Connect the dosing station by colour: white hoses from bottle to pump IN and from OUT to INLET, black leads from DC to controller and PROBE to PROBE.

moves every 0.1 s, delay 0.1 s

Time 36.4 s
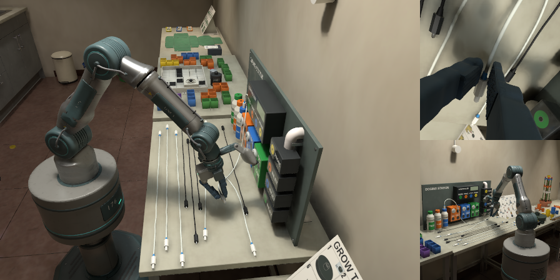C534 R516697450525597500591477534011e426578473

R499495530498481502500
R499496530498482502500
R500496529498482501500
R501496529498481501500
R501496530498481502500
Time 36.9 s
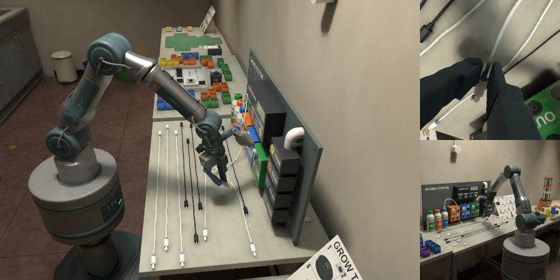C534 R516695467520598503574482565011e426577479

R501497530499482502500
R501497529499482501500
R501497529499481501500
R501497529498481501500
R501497529498482501500
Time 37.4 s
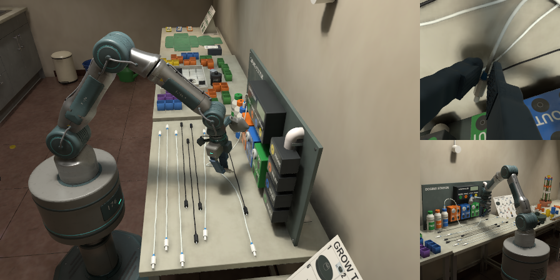C534 R518694483515599506547487587011e428577485

R500498529499482501500
R501497529499481501500
R501497529499481501500
R502497529499482501500
R502499527500482501500
